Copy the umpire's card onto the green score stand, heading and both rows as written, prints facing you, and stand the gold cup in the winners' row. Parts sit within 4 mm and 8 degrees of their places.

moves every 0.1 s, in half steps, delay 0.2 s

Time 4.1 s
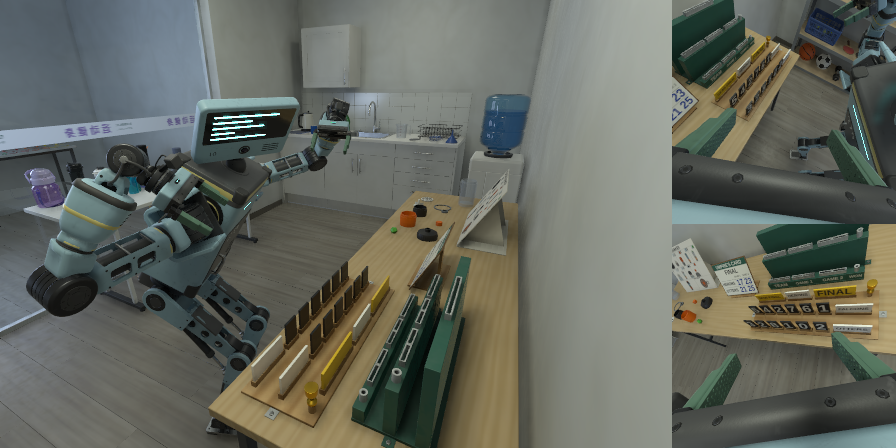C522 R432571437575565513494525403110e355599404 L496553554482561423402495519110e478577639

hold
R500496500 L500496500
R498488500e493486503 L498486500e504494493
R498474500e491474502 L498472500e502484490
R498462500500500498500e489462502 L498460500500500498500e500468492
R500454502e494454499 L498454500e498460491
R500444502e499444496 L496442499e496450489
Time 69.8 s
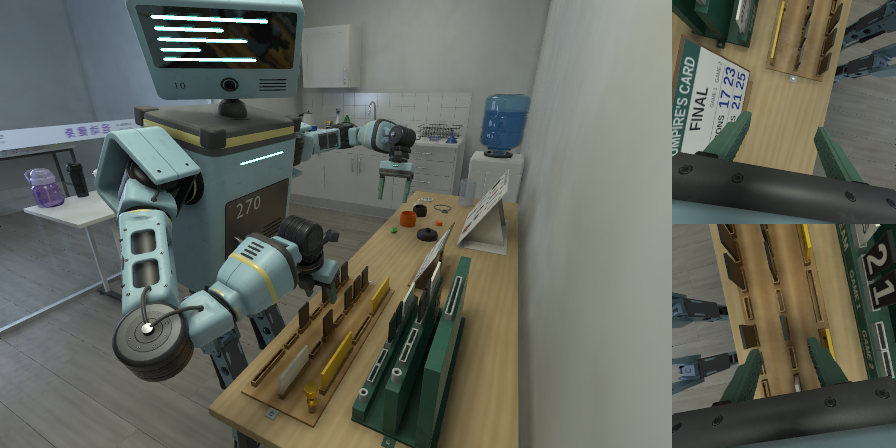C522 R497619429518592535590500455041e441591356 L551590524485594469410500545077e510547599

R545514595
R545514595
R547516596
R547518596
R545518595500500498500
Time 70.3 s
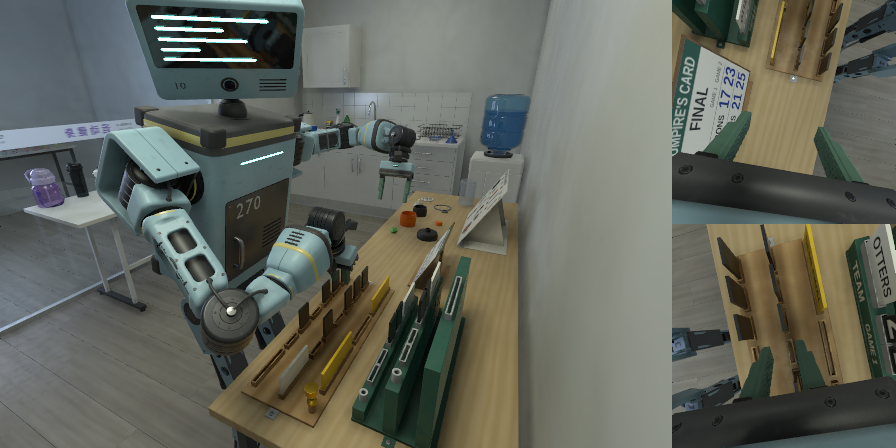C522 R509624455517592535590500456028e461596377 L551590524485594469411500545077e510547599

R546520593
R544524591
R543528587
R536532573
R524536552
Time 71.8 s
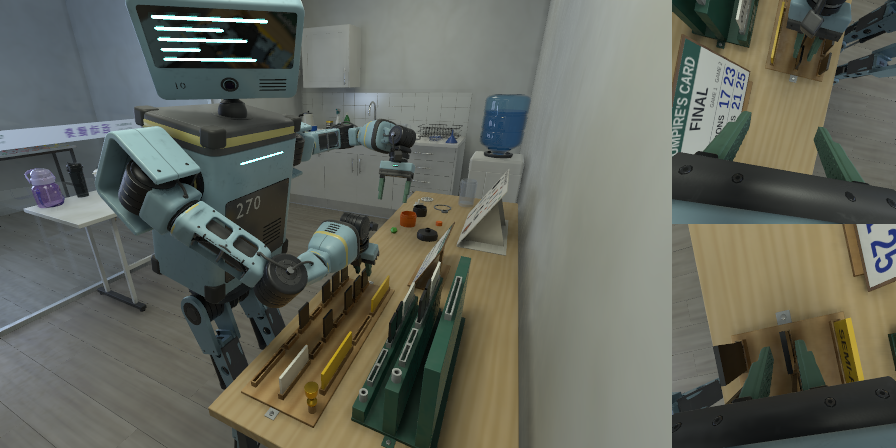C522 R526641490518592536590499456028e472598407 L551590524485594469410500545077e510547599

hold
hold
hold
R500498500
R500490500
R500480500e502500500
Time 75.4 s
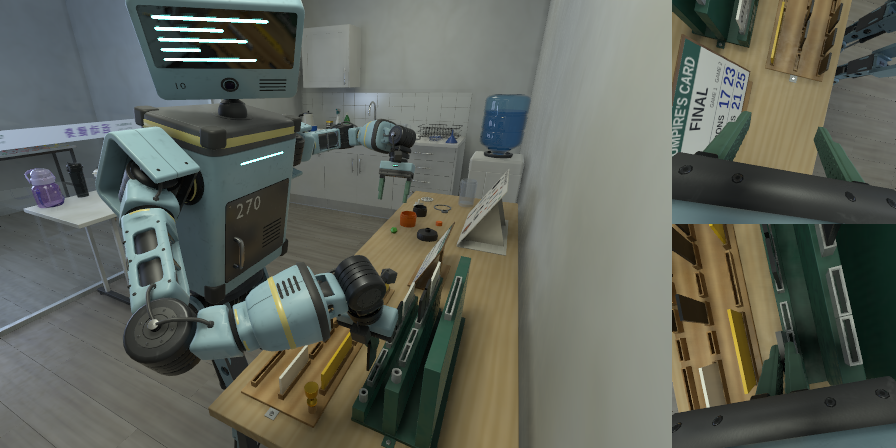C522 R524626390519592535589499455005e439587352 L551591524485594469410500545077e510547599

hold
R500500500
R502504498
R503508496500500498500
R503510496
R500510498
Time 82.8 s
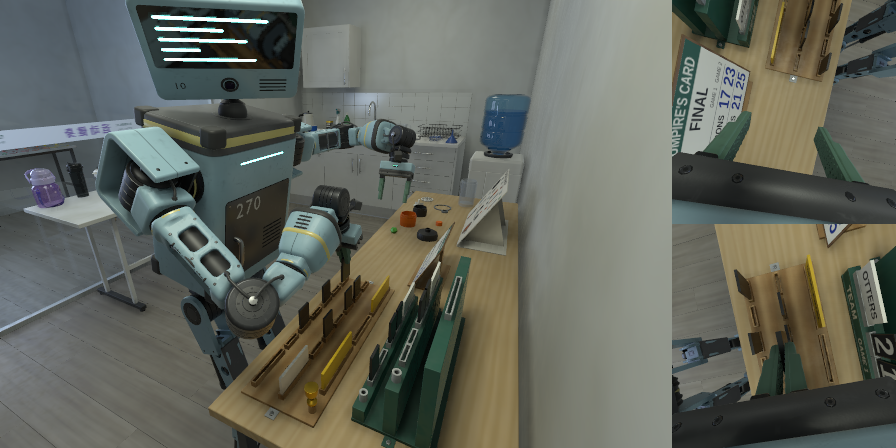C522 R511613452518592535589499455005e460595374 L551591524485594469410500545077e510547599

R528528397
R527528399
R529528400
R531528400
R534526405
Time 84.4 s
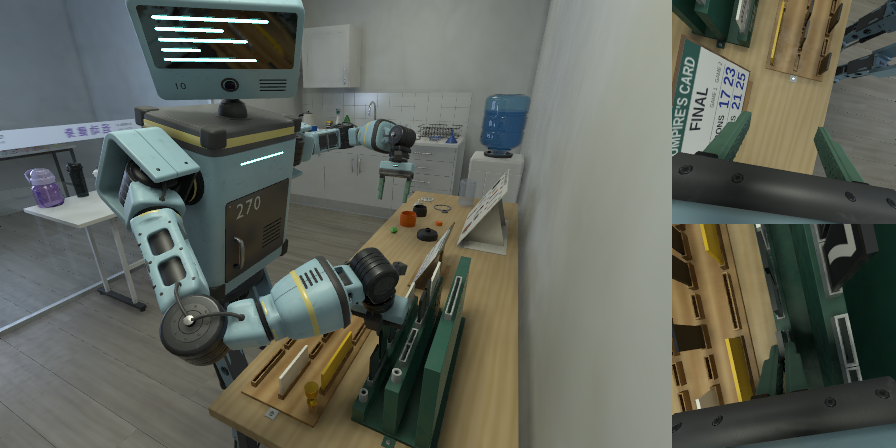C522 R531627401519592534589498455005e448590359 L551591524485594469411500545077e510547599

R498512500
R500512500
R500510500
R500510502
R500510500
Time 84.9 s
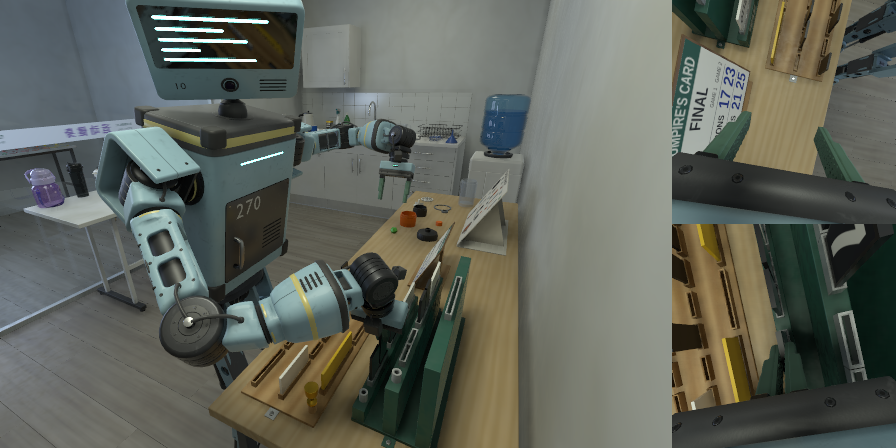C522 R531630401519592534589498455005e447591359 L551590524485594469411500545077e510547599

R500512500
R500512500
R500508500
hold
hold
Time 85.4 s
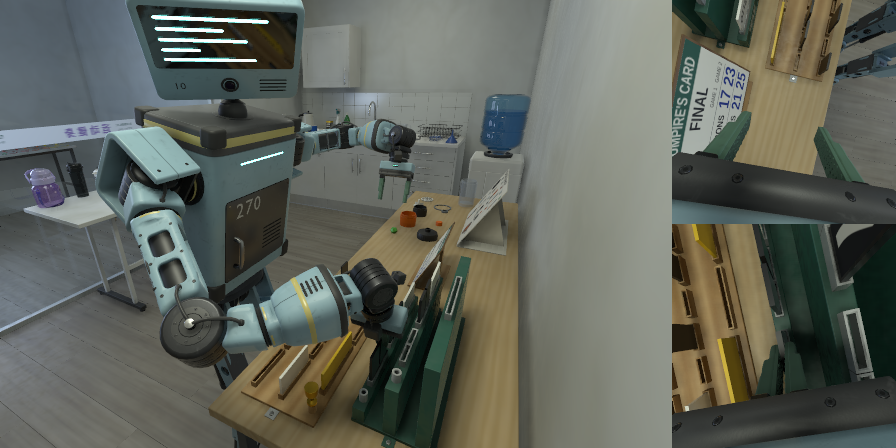C522 R531632401519592534589498455005e447592359 L551590524485594469411500545077e510547599

R500502500500500500523
hold
hold
hold
R500500500
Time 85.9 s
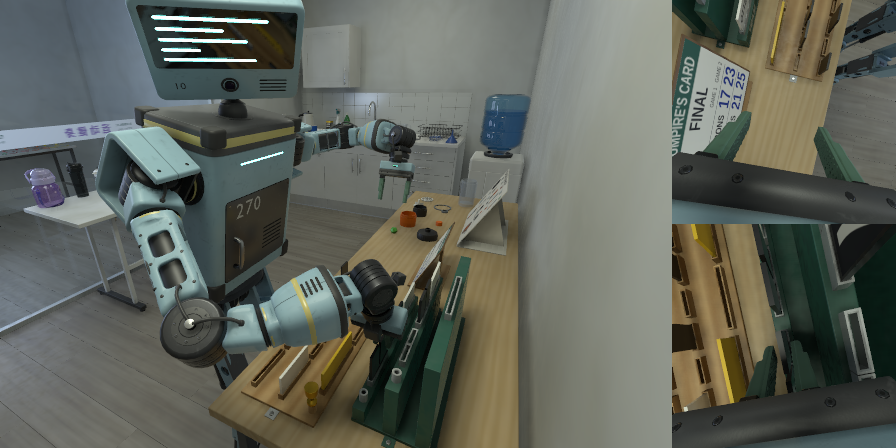C522 R531633401519592534589498455028e447592360 L551591524485594469410500545077e510547599

hold
R500498500
R500488500
R500476500
R500468500
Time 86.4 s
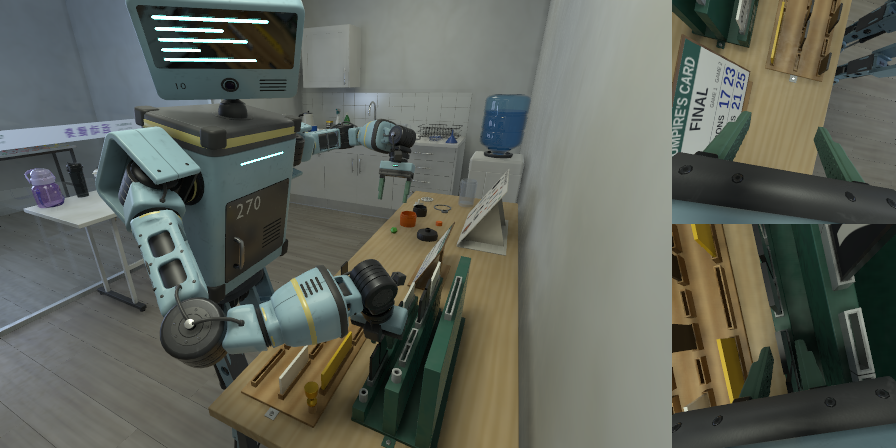C522 R531632401519592534589498455028e447592359 L551591524485594469411500545077e510547599

R499462506
R495456522
R493458545
R486464575
R482472594
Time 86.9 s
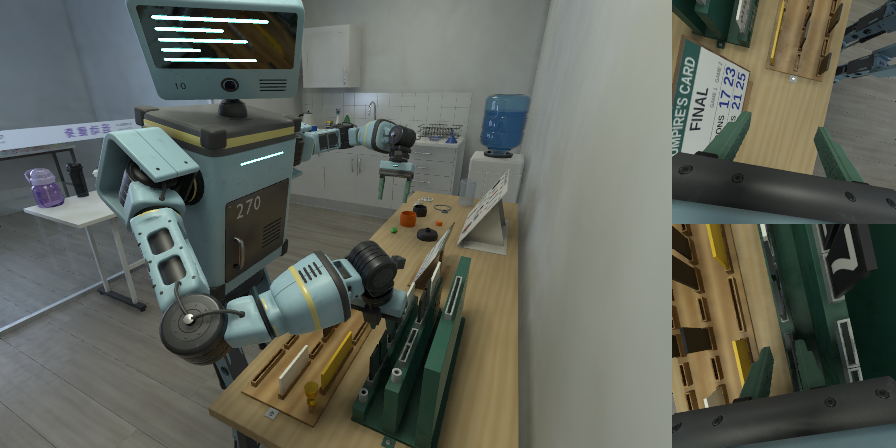C522 R529622406519592534589498455028e449589359 L551590524485594469410500545077e510547599

R478480606e525518536
R477488608
R477494610502500500500
R479496608
R479498608
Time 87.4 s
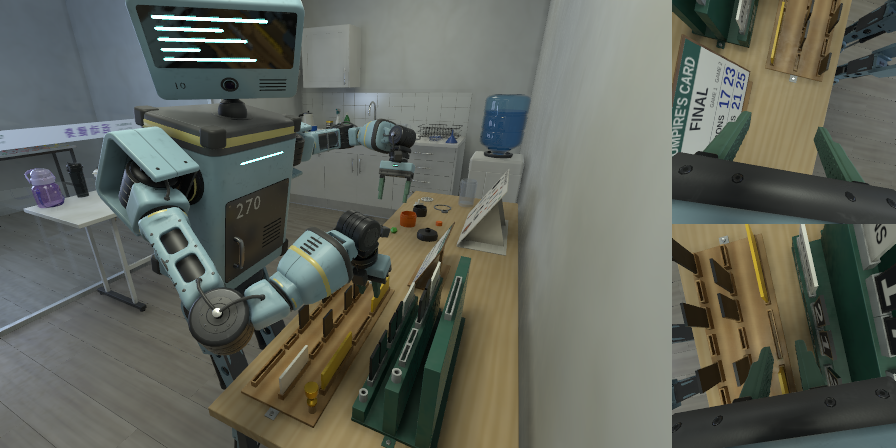C522 R524617433519592535589499455028e457592368 L551590524485594469411500545077e510547599

R477498610
R477502610
R477504610
R479508608
R479512608502500498500e520518578
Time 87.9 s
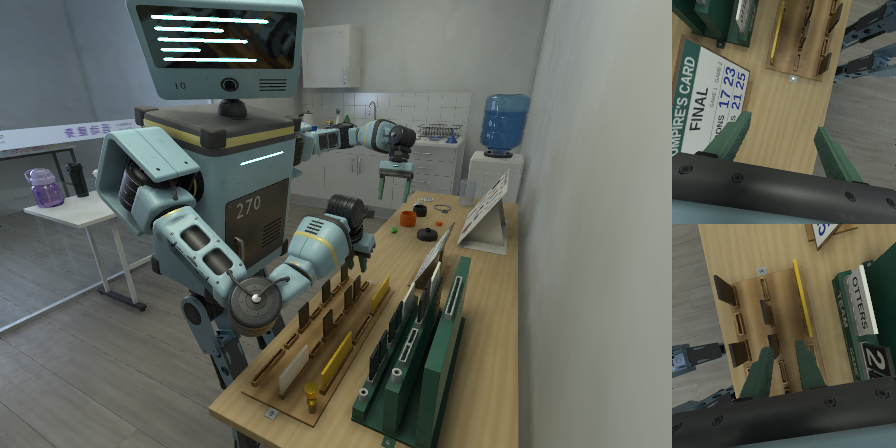C522 R517617463518592535589500455028e466596385 L551591524485594469411500545077e510547599

R477520608e516520581
R476530603e510518578
R480542594e504516570
R484554578e496518558
R489562551e488522536
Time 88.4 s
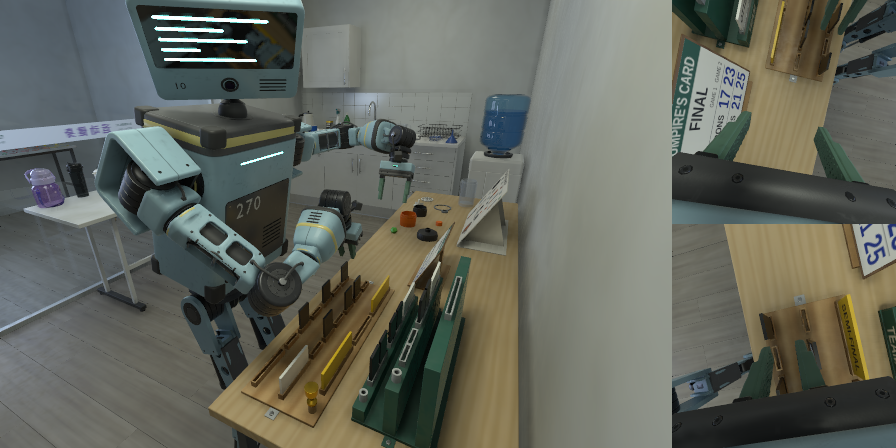C522 R512624490518592536589500455028e470600405 L551590524485594469411500545077e510547599

R495562525e484522519
R498550510
R498538502
R500528498
R500518498
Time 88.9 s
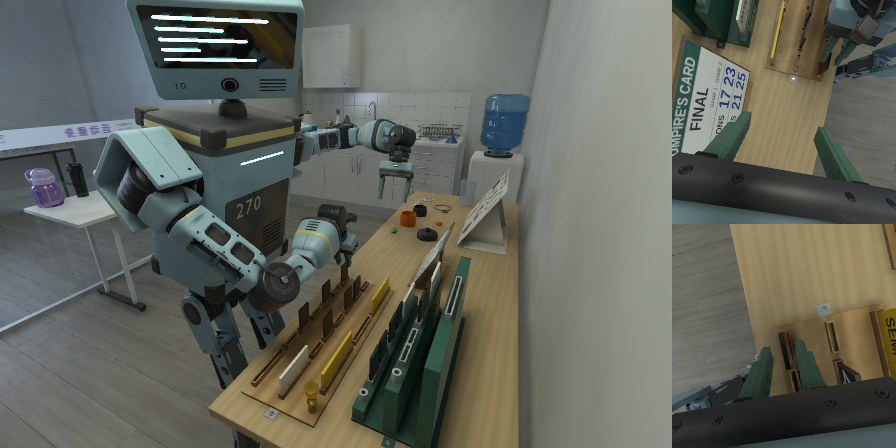C522 R510639498518592536589500455028e466605411 L551590524485594469410501545077e510547599

R500508500
hold
hold
hold
R500500500500498500472
hold
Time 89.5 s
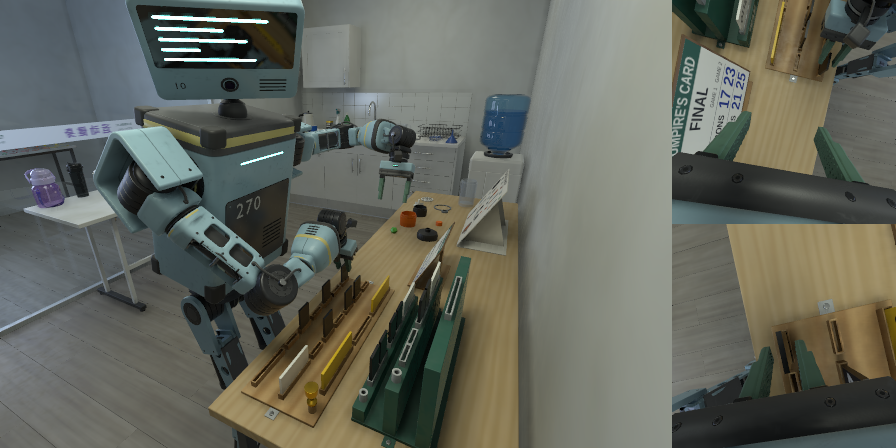C522 R510641498518591536589500455028e466605411 L551590524485594469410500545077e510547599

hold
hold
R500496500
R500486500
R500476500
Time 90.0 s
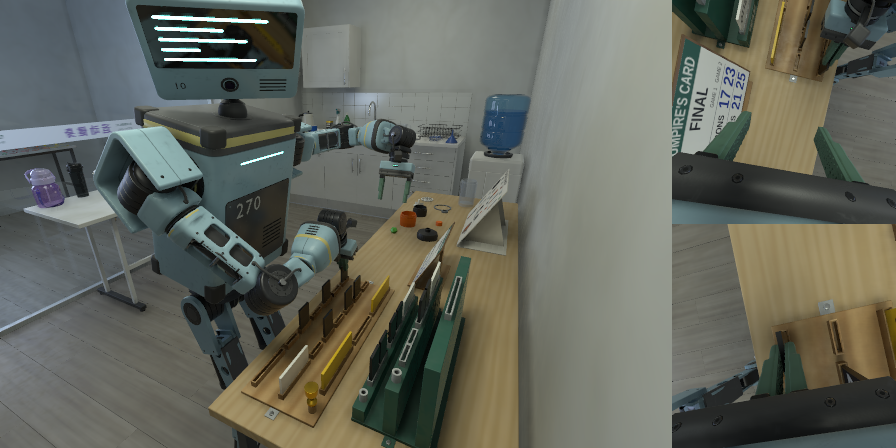C522 R510641498518592536590500455005e466605410 L551591524485594469411500545077e510547599

R500466500
R501458494
R505448478
R507444455
R513444429
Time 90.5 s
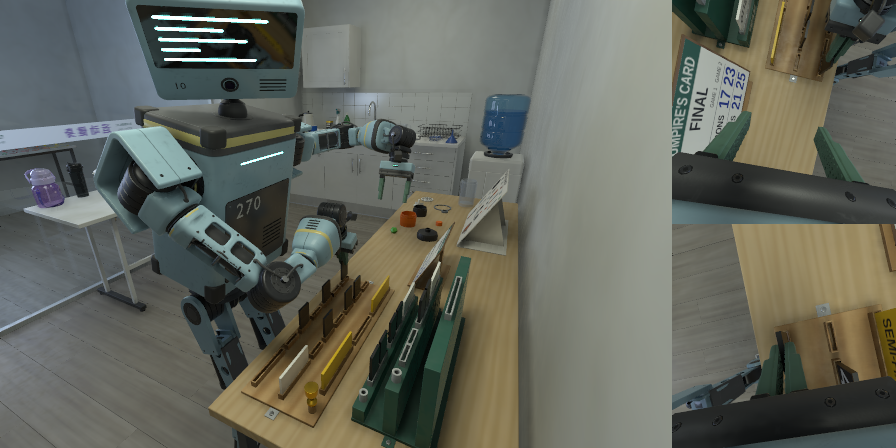C522 R510633497518591536590500456005e469602409 L551591524485594469411500545077e510547599

R515452409e496486434
R515460397e487488426
R516466393
R519470392
R519474392
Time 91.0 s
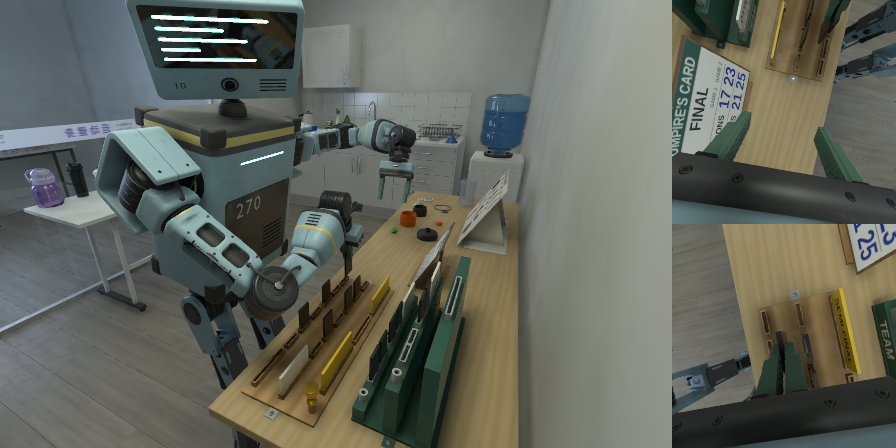C522 R514619475518591536590500456005e467598391 L551590524485594469410500545077e510547599

R517478391
R517478391
R517480389
R519482390
R519484390e466482448
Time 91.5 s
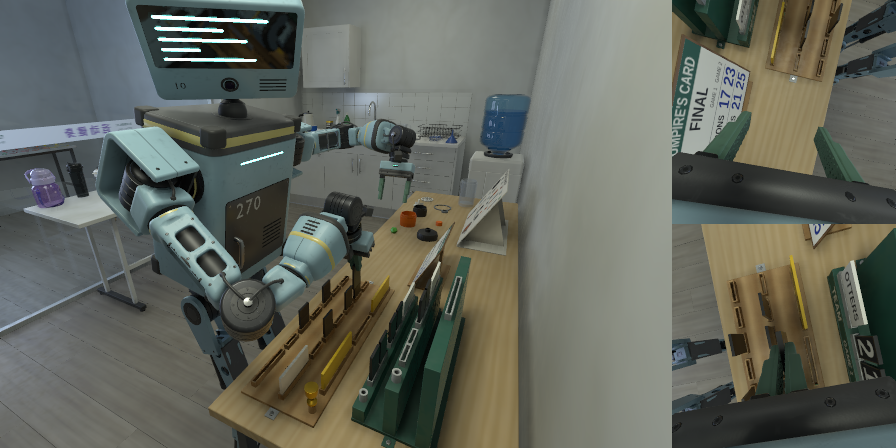C522 R518612446519591536590499456005e460592371 L551591524485594469410500545077e510547599

R521484390
R523484392
R525482391
R526486393
R530488394
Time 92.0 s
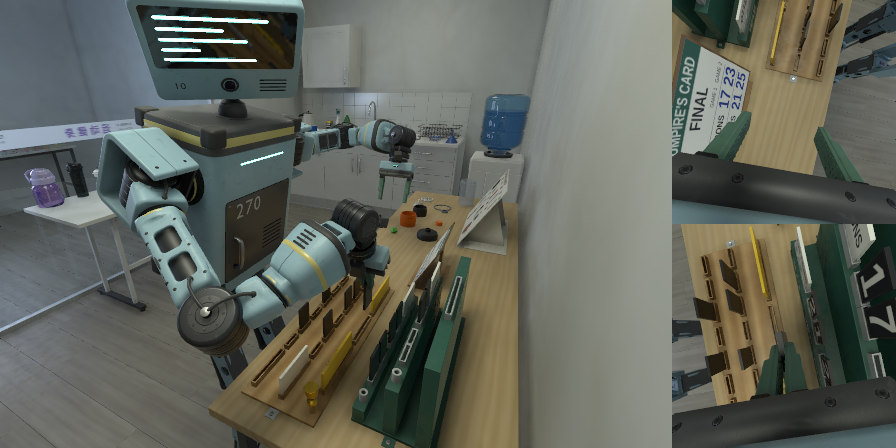C522 R524607416519591536590499455005e452586359 L551590524485594469410501545077e510547599

R534490395
R539492402
R542498419
R539502443
R530504465
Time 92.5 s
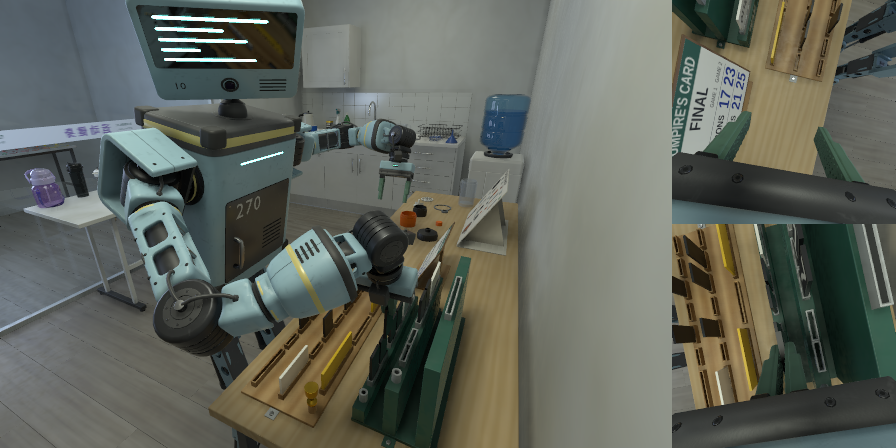C522 R534604389519591536589499455005e452578354 L551590524485594469410500545077e510547599

R520504484
R509502494
hold
hold
hold
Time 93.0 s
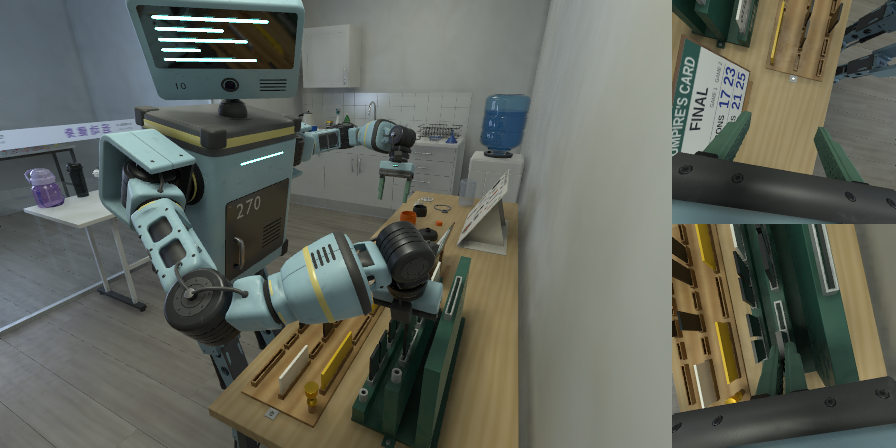C522 R540605382520591535589498455005e455576356 L551590524485594469411500545077e510547599

R498504502500502500500
R498508502
R498510500
R498510500
R500510500
R500510500
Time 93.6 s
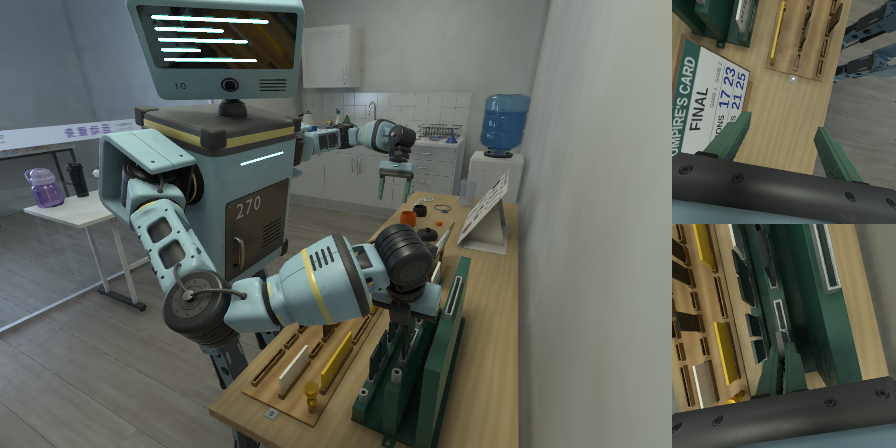C522 R539607382520591535589498454005e454577355 L551591524485594469411500545077e510547599

R500512500
R500512500
R500512500
R500510500
R500510502
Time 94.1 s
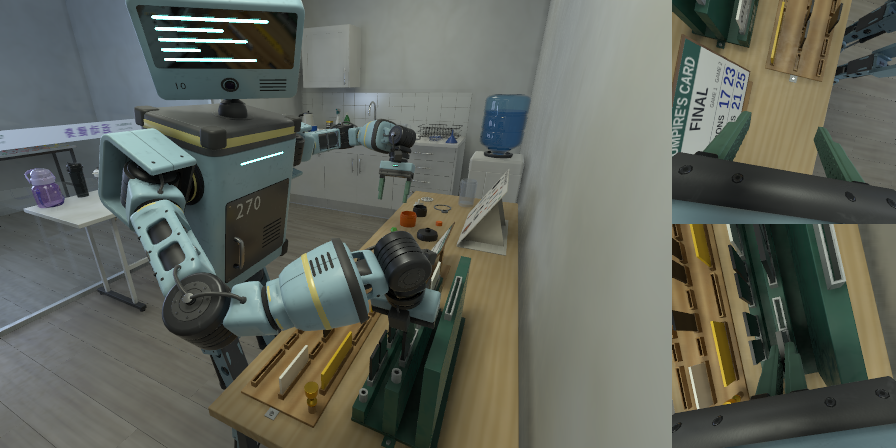C522 R539610382520591535589498454005e453579356 L551591524485594469411500545077e510547599

hold
hold
R500502500500500500523
hold
hold
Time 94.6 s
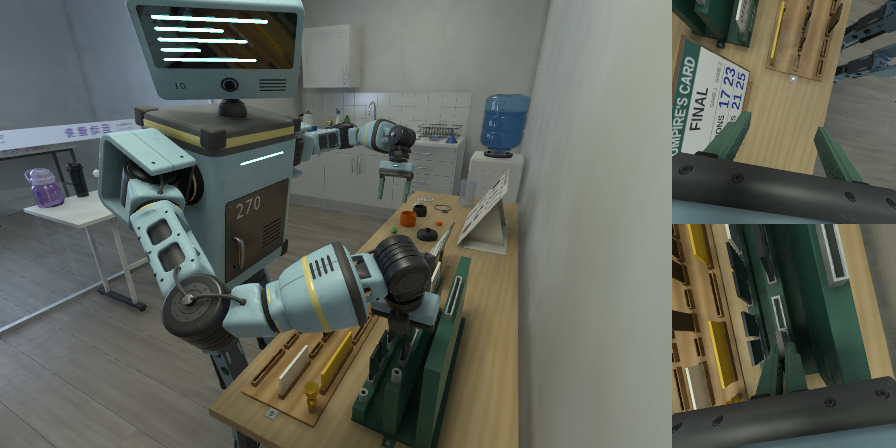C522 R539611382520591535589498454005e453579356 L551591524485594469410500545077e510547599

hold
hold
R500492500
R500482500
R500470500
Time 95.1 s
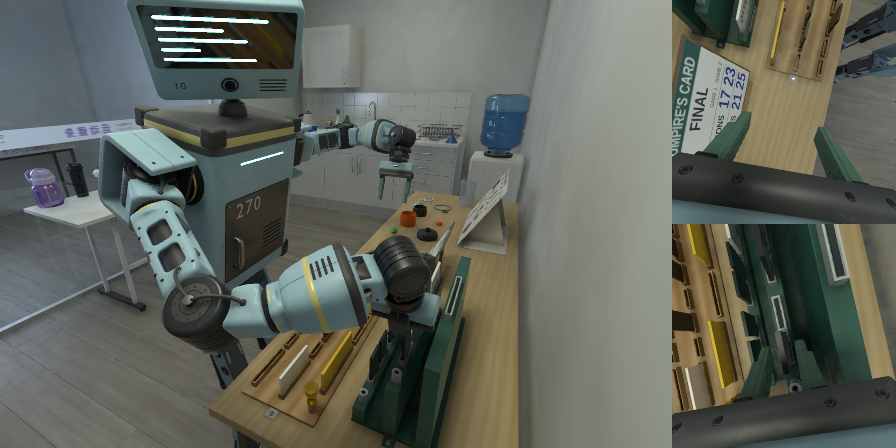C522 R539611382520592535589498454028e453579356 L551590524485594469411500545077e510547599

R500464502
R498460512
R493458525e505494503
R483472552
R474492576
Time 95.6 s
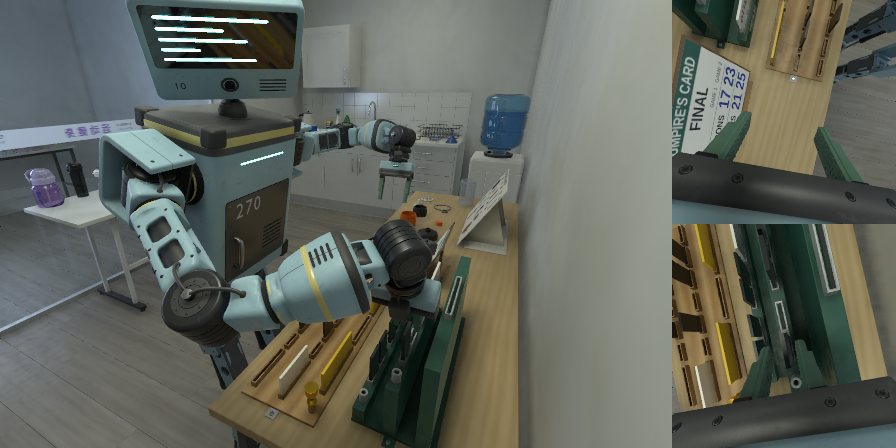C522 R538602383520591535589498454028e454576355 L551590524485594469410500545077e510547599

R469512591500500502500
R467522599
R466532603
R468534604500500500500
R466536603
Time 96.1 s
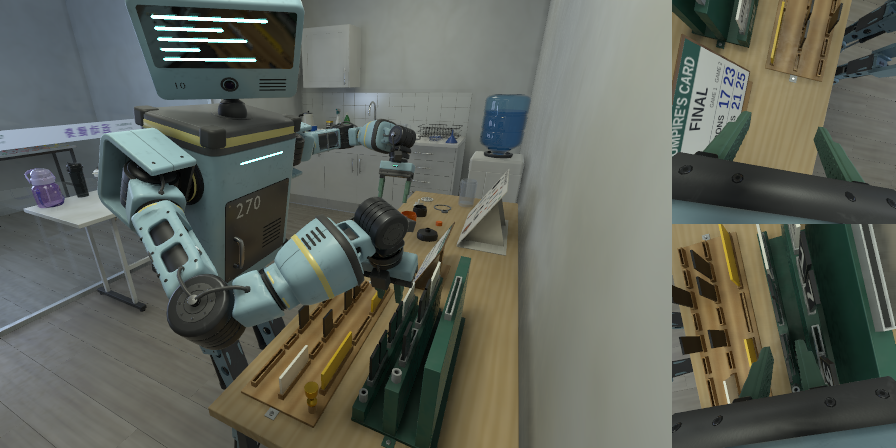C522 R531603406519592535589498454028e454583359 L551591524485594469411500545077e510547599

R466536603
R466534603
R466534603
R466538603
R467540599e517538557
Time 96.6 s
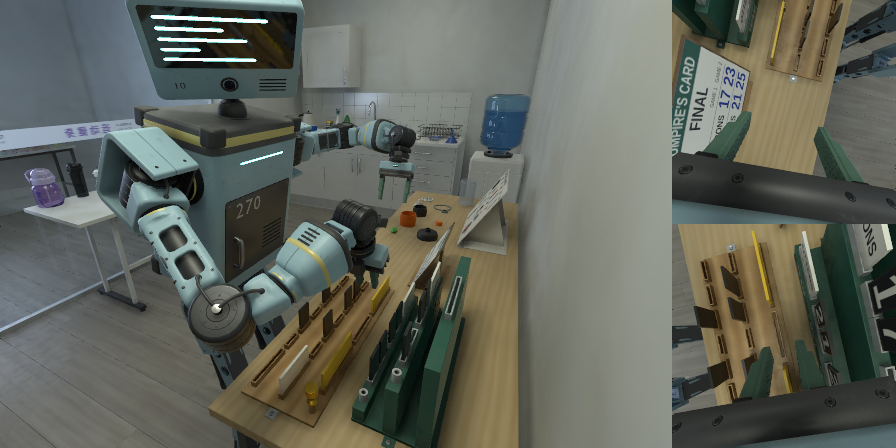C522 R522613434519592535589499454028e457592368 L551590524485594469411500545077e510547599

R471550592498498500500e509540555
R473564582
R482570556500500500500
R488572530
R496560511
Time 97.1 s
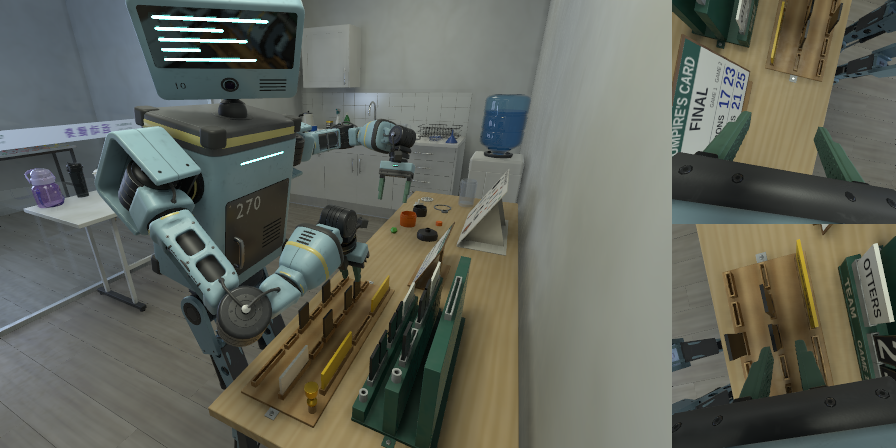C522 R513627458519592534589499455028e458601381 L551590524485594469411501545077e510547599

R499546504
R500530500
R498522498
R500512500
R500504500
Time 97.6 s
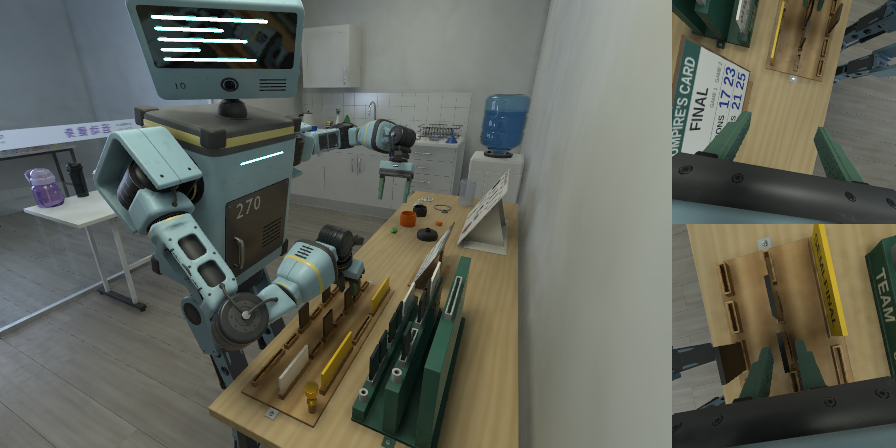C522 R513640460518592534589499455028e455605383 L551590524485594469411500545077e510547599

hold
hold
R500500500500500500472
hold
hold
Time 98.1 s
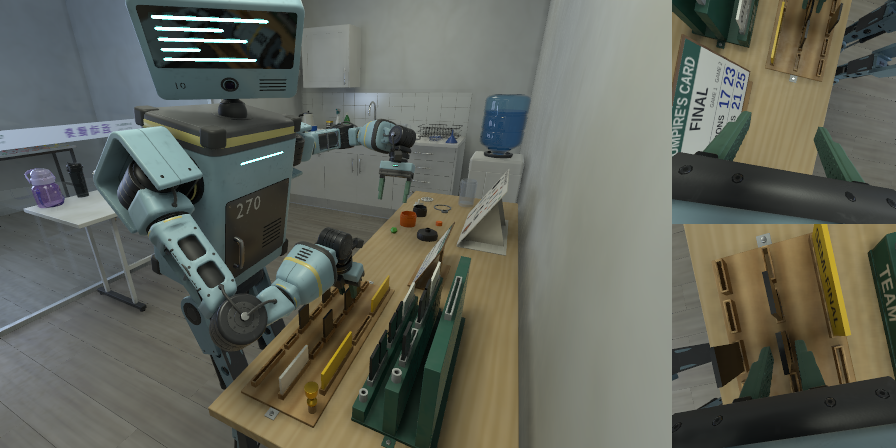C522 R513641460519592535589499455024e455606383 L551591524485594469410500545077e510547599

hold
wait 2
R500496500
R500486500
R500474500
R500466500
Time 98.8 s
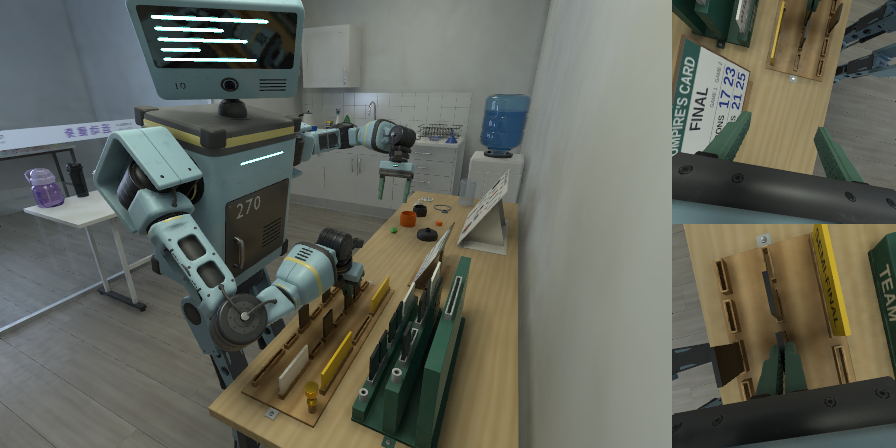C522 R513640460518592535589499455005e455605383 L551591524485594469411500545077e510547599

R504458493
R509450477
R515448458
R522448435
R527452422
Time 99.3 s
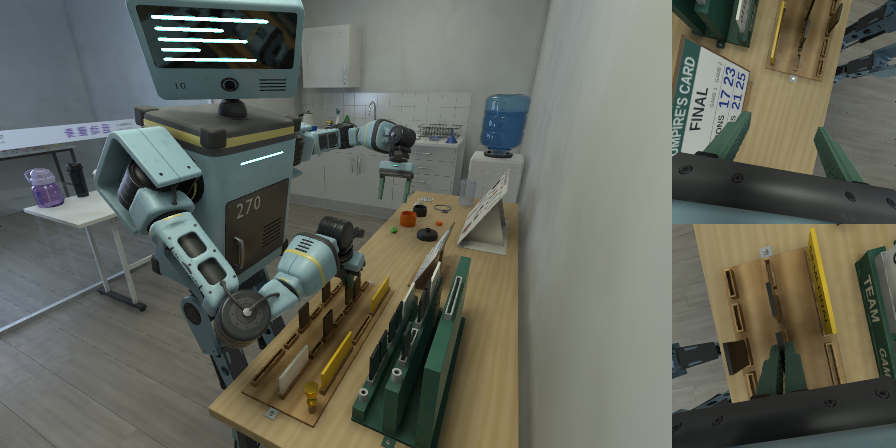C522 R514629457519592535589499455005e458600379 L551591524485594469411500545077e510547599

R531456412e493472458
R531462409
R531466409
R534466407
R535468409
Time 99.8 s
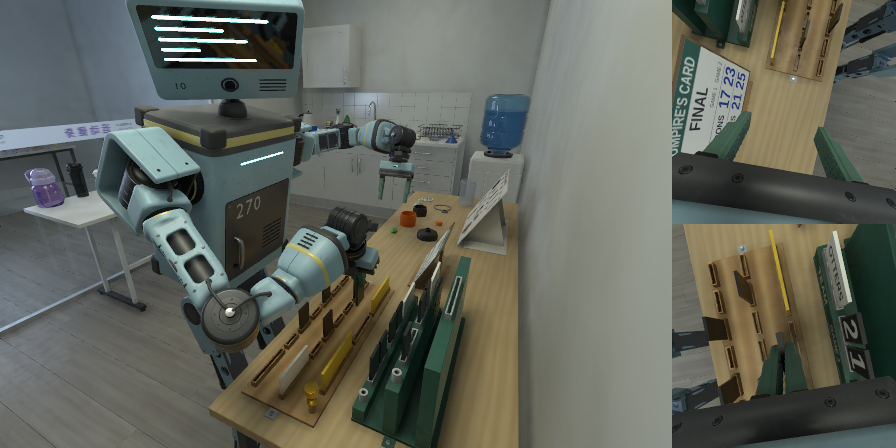C522 R521618435519592535589499455005e456592367 L551591524485594469410500545077e510547599

R537470410
R540472408
R543474411
R549476414
R550482427
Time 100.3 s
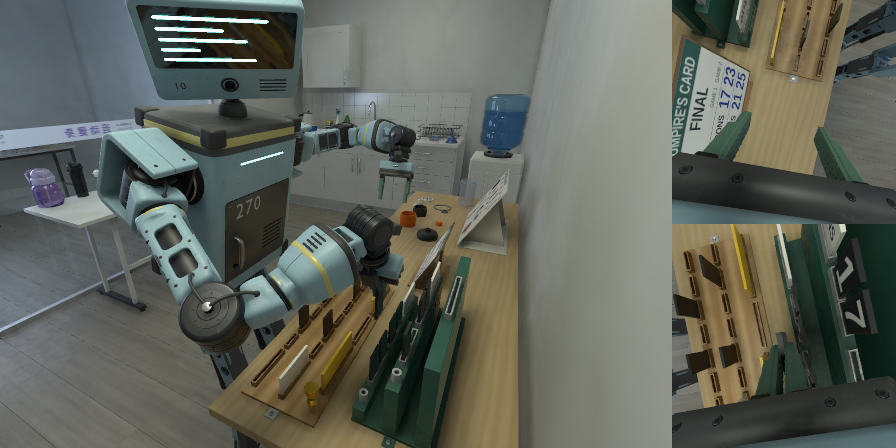C522 R531609411519592534589498455005e455583360 L551590524485594469410500545077e510547599

R548490445
R541494462
R530498476
R517500487
R507500495
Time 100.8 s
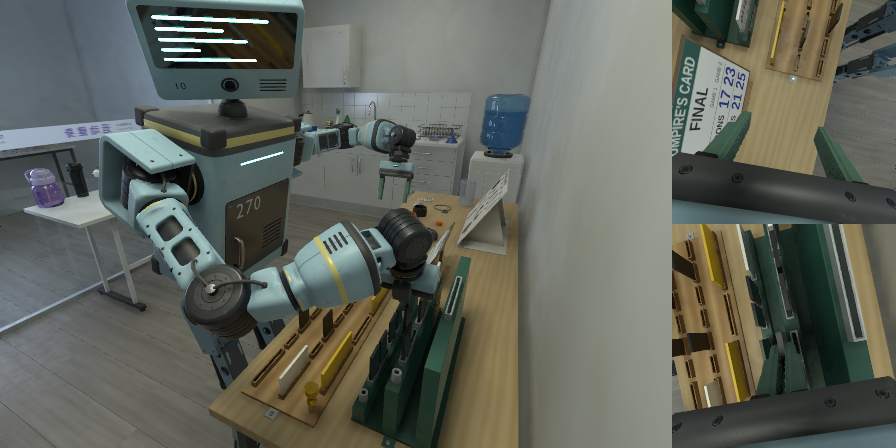C522 R544605395519592534589498455005e461576361 L551591524485594469410500545077e510547599

hold
hold
R500502500
R500504500
R498508502502500502500
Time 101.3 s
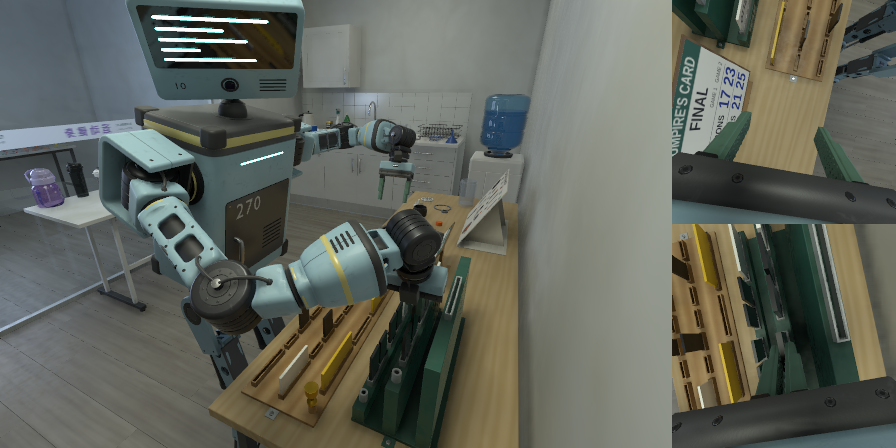C522 R545605394520592534589498455005e461576361 L551591524485594469411500545077e510547599

R498510502
R500512500
R500512500
R500510500
R500510500
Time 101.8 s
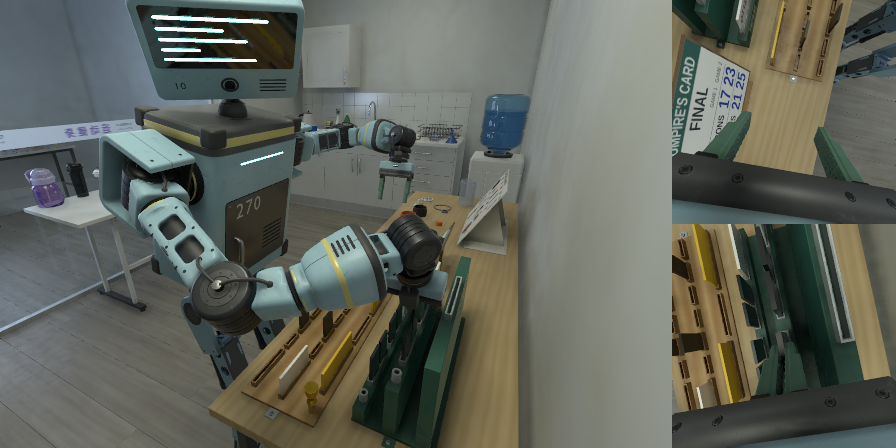C522 R545608394519592535589499455005e461577362 L551591524485594469411500545077e510547599

R500512500
R500512500
R500510500
R500510500
hold
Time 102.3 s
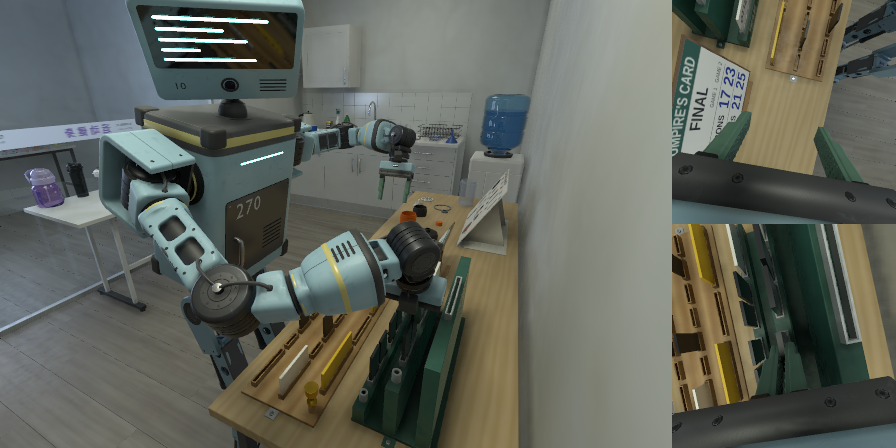C522 R545611394519592534589499455005e461578362 L551591524485594469410500545077e510547599

hold
hold
R500500500
hold
hold
hold
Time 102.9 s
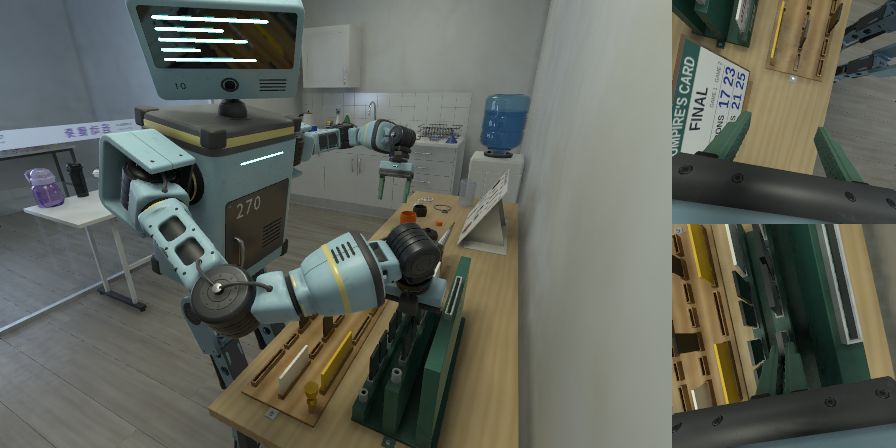C522 R545611394519592534589499455005e461578362 L551591524485594469411500545077e510547599

hold
R500500500500500500523
hold
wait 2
R500498500
R500490500
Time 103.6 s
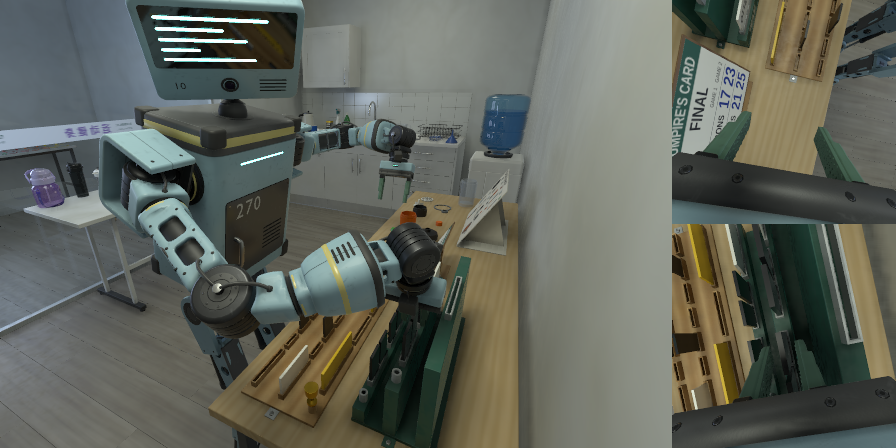C522 R545611394519592534589499455028e461578362 L551590524485594469411500545077e510547599

R500480500
R500470500
R498462502
R489456502
R477464503
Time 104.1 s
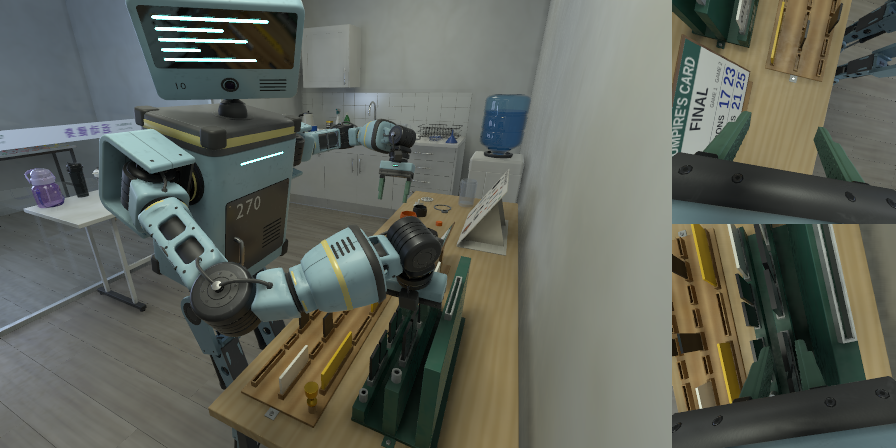C522 R545606394519592535589499455028e461576361 L551590524485594469410500545077e510547599

R462486506498500500500
R447512511
R434536513
R427554515500500502500
R425566517
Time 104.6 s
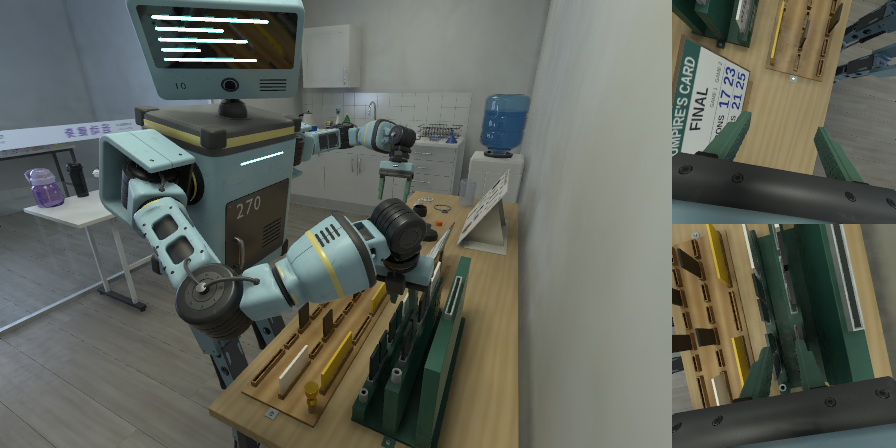C522 R535603396519592533589498455028e453578355 L551591524485594469411500545077e510547599

R427570517
R427574515
R430576514498500502500
R434580513
R444576513
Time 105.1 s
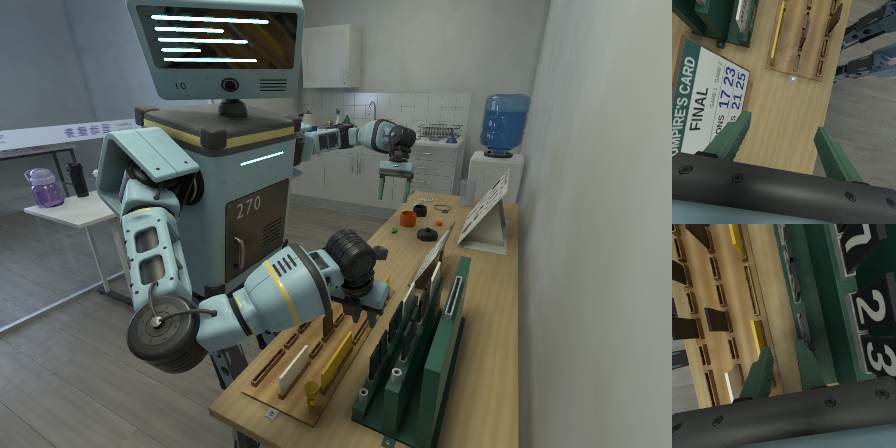C522 R516621400518593533589499455028e435589351 L551590524485594469410500545077e510547599

R459572510
R479560504
R491548502
R498536500
R500526500
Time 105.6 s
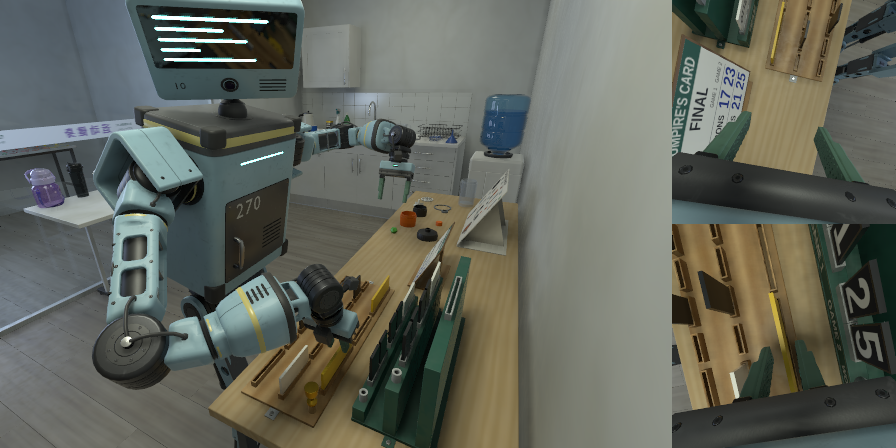C522 R505640402518593532589499454028e425595351 L551590524485594469410500545077e510547599

R500518500
hold
hold
hold
R500500500500498500472
